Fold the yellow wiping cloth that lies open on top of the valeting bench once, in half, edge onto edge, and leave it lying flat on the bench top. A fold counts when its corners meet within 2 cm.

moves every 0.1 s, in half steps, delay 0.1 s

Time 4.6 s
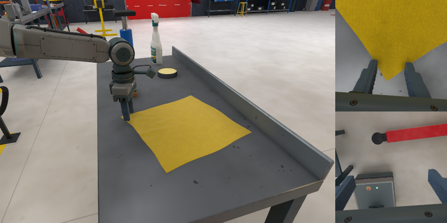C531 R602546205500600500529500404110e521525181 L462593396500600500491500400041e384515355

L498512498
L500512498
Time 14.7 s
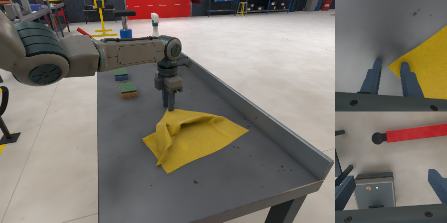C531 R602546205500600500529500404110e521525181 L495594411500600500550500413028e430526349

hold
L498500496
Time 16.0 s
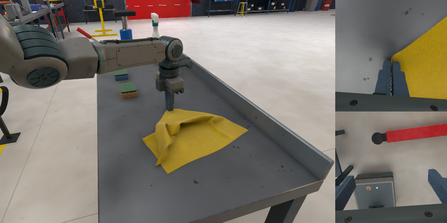C531 R602546205500600500529500404110e521525181 L497594409500600500550500413002e430527348

hold
hold
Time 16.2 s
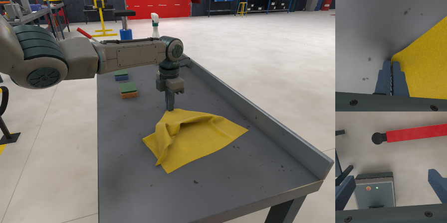C531 R602546205500600500529500404110e521525181 L497594409500600500550500413002e430527348

hold
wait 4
L503488486500494498500
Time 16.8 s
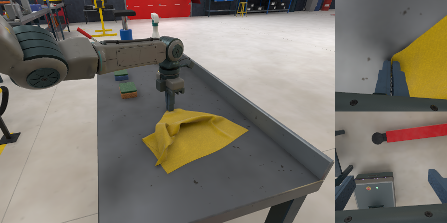C531 R602546205500600500529500404110e521525181 L497594408500600500550500413002e430527348

L508474475500486498500
L517454459500478496500
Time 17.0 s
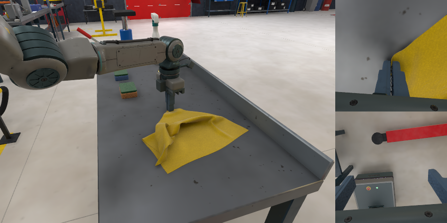C531 R602546205500600500529500404110e521525181 L498593407501600500553500415002e429528347

L527436446500470496500
L537428435500462494500
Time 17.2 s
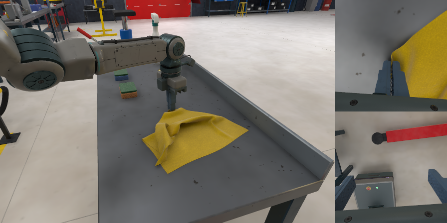C531 R602546205500600500529500404110e521525181 L499590404501600501558500418002e427529347

L548424430501458492500
L560430427501456492500
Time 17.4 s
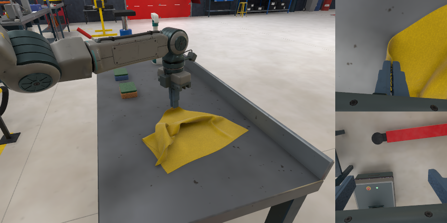C531 R602546205500600500529500404110e521525181 L504583398504600502568499427002e426530347

L570438430499456492500
L584450431499454492500
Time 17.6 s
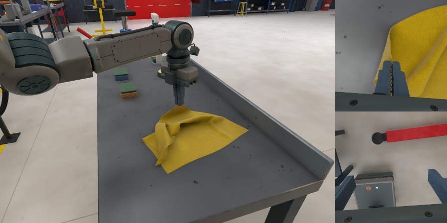C531 R602546205500600500529500404110e521525181 L509578392506600502576497435002e427531345

L592460435499454492500
L597474438499454492500
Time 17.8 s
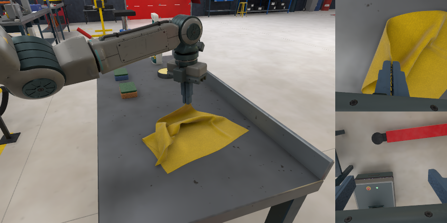C531 R602546205500600500529500404110e521525181 L514576389507600502582496443002e432532343

L603486444499456492500
L604502450499456492500
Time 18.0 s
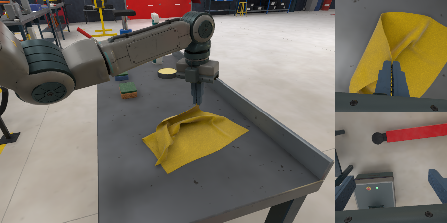C531 R602546205500600500529500404110e521525181 L522575385509600503588494453002e438533339

L606514457499456490500
L599526464499458490500
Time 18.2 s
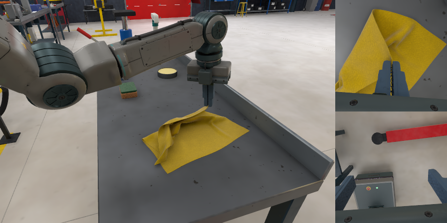C531 R602546205500600500529500404110e521525181 L530576381510599503593492463002e446533335

L593532472499460492500
L578534478499466492500
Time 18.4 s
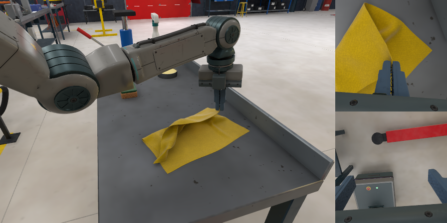C531 R602546205500600500529500404110e521525181 L539579379513599504596489476002e452533332

L564530483499470494500
L541520487
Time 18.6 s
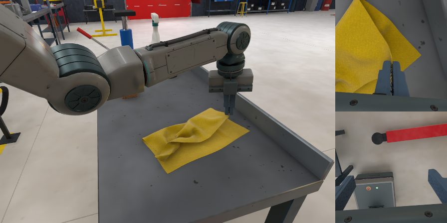C531 R602546205500600500529500404110e521525181 L543581378513599504598488482002e457532330

L523510492
hold
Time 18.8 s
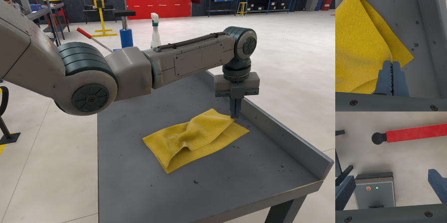C531 R602546205500600500529500404110e521525181 L546583377514599505598487486002e459531329

hold
hold
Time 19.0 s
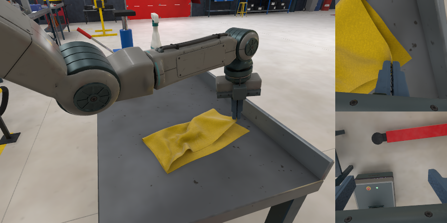C531 R602546205500600500529500404110e521525181 L546583377514599505598487486002e460531328

hold
L516510495500502500500
L533524493500504500500
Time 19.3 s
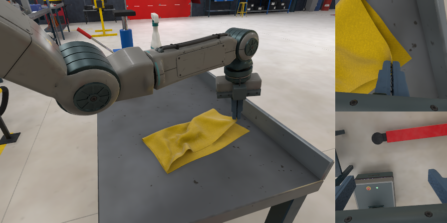C531 R602546205500600500529500404110e521525181 L547583377514599505598487486002e460530328

L547536490500506500500
L551538488502506500500
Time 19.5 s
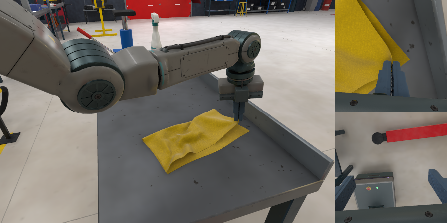C531 R602546205500600500529500404110e521525181 L551587376514599504598487484002e464528327

L543532490502506500500
L533522489
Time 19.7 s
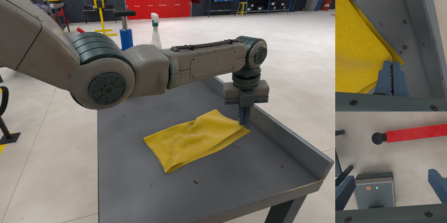C531 R602546205500600500529500404110e521525181 L554589376514599504598487483002e469525326

L519512492
hold
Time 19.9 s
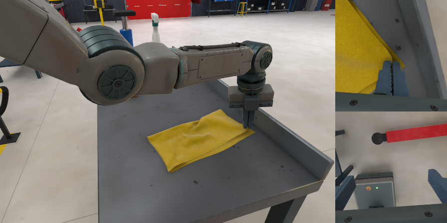C531 R602546205500600500529500404110e521525181 L556591375514599505598487482002e472523325

hold
L498496498
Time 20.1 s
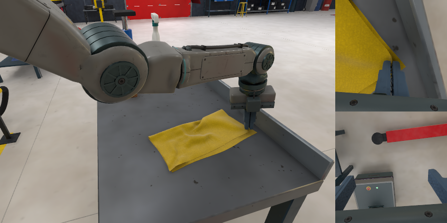C531 R602546205500600500529500404110e521525181 L557591375514599505598487482002e472523325

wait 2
L498496498500500500514
hold
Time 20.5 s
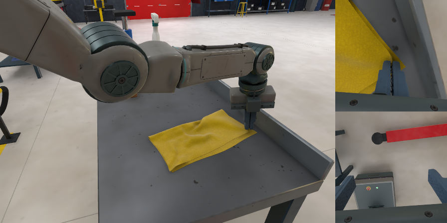C531 R602546205500600500529500404110e521525181 L557591375514599504598487482002e472523325

hold
hold
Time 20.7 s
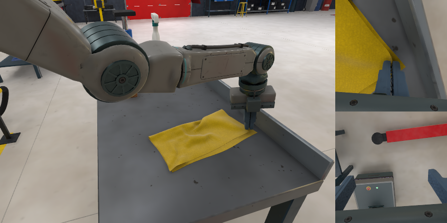C531 R602546205500600500529500404110e521525181 L557591375514599504598487482008e472523325

hold
hold
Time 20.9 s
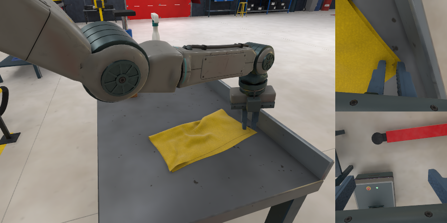C531 R602546205500600500529500404110e521525181 L557591375514599504598487482016e472523325

L498482498
L498460498
L502430496500500498519
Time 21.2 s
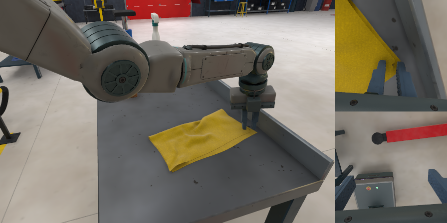C531 R602546205500600500529500404110e521525181 L557591375514599504598487482016e472523325

L508400495
L517386493500500500535
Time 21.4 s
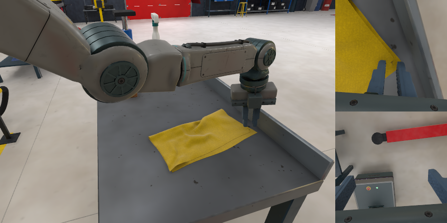C531 R602546205500600500529500404110e521525181 L557586375514599504597487482016e471523326

L525384492
L531398491500500500540
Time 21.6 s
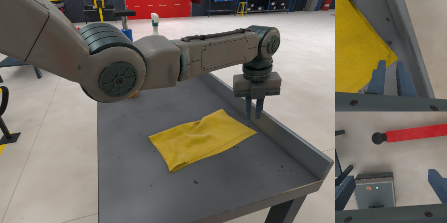C531 R602546205500600500529500404110e521525181 L559575375515599504597487482026e472522326

L531416489500500500534
L525440490
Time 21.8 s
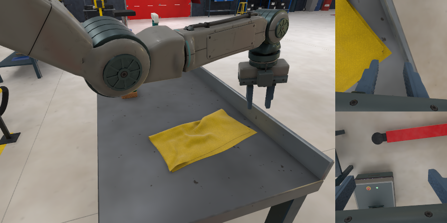C531 R602546205500600500529500404110e521525181 L561569374515599504597486482058e475519326

L515462493
hold
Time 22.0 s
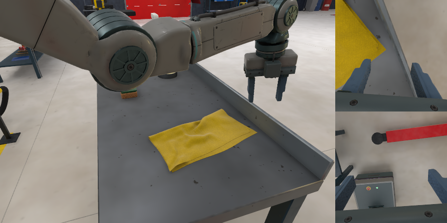C531 R602546205500600500529500404110e521525181 L563565374514599504597487482060e477518326

hold
hold
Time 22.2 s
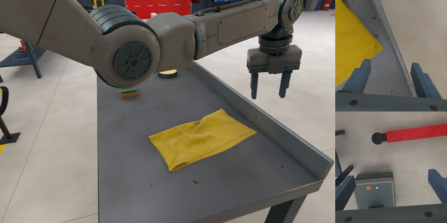C531 R602546205500600500529500404110e521525181 L564564374514599504597487482060e477517326

hold
L480506504502502502460
L461520509506502504460
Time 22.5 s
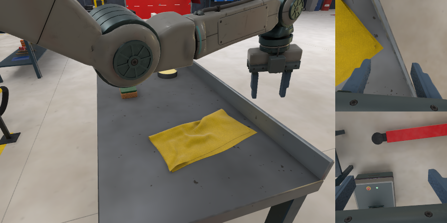C531 R602546205500600500529500404110e521525181 L564564374514599504597487482060e477517326

L443546515507504507460
L438568517509504509500
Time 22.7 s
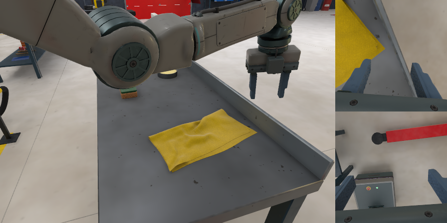C531 R602546205500600500529500404110e521525181 L561566375513599506597488481056e474520327

L445592515509506511460
L459602513511506511476
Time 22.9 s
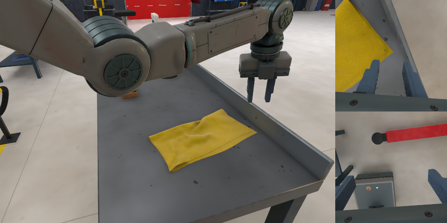C531 R602546205500600500529500404110e521525181 L555573376510599508597491479020e471523326

L475602506511506511500
L486594501509506509500
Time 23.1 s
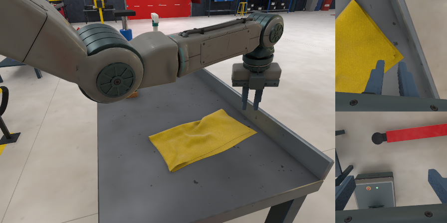C531 R601546205500600500529500404110e521525181 L553579377508599510597494478008e470525325

L492574497507504507500
L496556498506504504500
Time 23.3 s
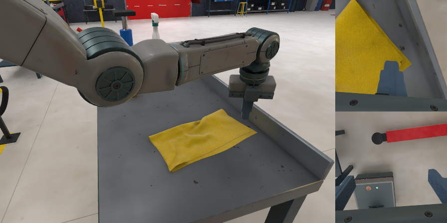C531 R602546205500600500529500404110e521525181 L553588378505599513597498476000e471525324

L498536496
L500520496
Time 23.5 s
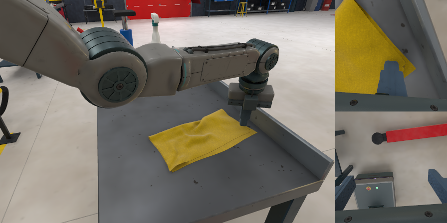C531 R602546205500600500529500404110e521525181 L553591377505599514597499475000e472524323

L506508497
L510500495
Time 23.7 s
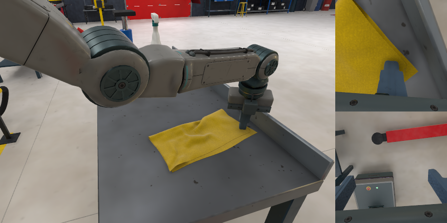C531 R602546205500600500529500404110e521525181 L553593377504599514597499475000e473524323

L515496493
L515496491
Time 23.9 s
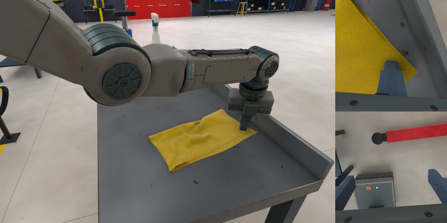C531 R602546205500600500529500404110e521525181 L554593377505599514597499475000e475522323

L517496491
L517496491
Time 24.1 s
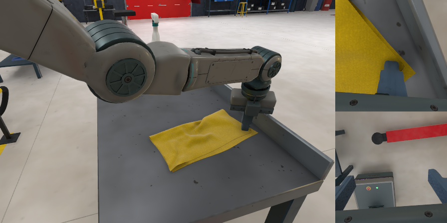C531 R602546205500600500529500404110e521525181 L555594377504599514597499475000e476521323

L517496491
L515496491
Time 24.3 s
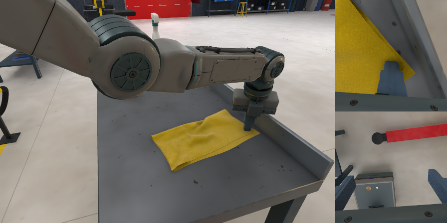C531 R602546205500600500529500404110e521525181 L557594376505599514597499475000e478519322

L515496493
L511498493
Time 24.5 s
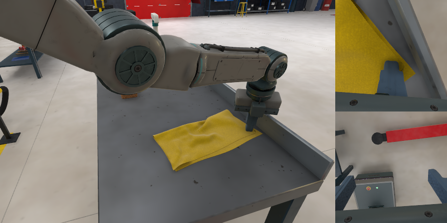C531 R602546205500600500529500404110e521525181 L558594376505599514597499475000e480517322

L506498495
L502500496
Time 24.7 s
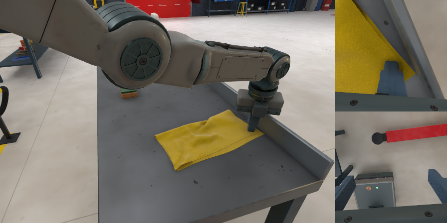C531 R602546205500600500529500404110e521525181 L560594376505599514597499475000e482515322

hold
hold
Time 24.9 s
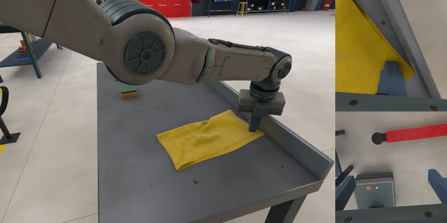C531 R602546205500600500529500404110e521525181 L560594376505599514597499475000e483513322

hold
hold
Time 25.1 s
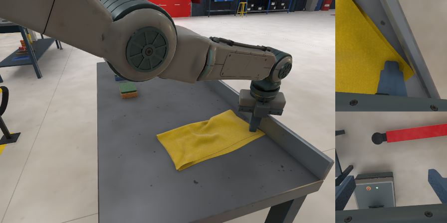C531 R602546205500600500529500404110e521525181 L560594376505599514597499475000e483513322

hold
L494476496
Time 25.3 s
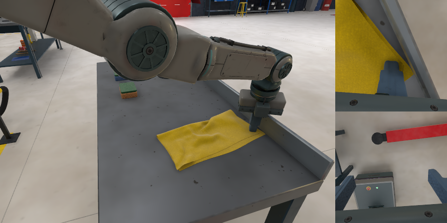C531 R602546205500600500529500404110e521525181 L560594376505599514597499475000e483513322

L494450496500500502513
L492416495
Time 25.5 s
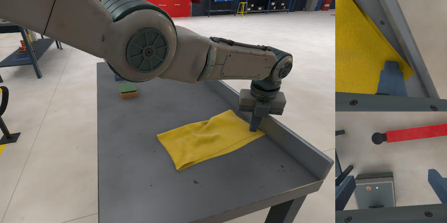C531 R602546205500600500529500404110e521525181 L560592376504599514597499475000e482515322

L492390495502500500540
L486386495502500500540
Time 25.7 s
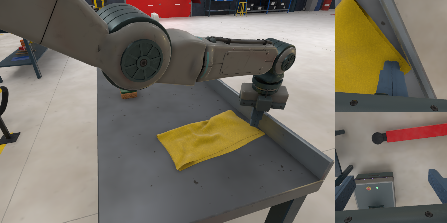C531 R602546205500600500529500404110e521525181 L560582375504599515597500475032e479518322

L486390495500500500539
L488402495
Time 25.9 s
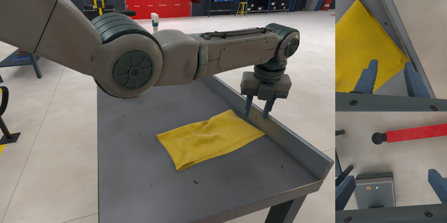C531 R602546205500600500529500404110e521525181 L559576375504599515597500475060e477520323

L490422495
L492450495500500500500
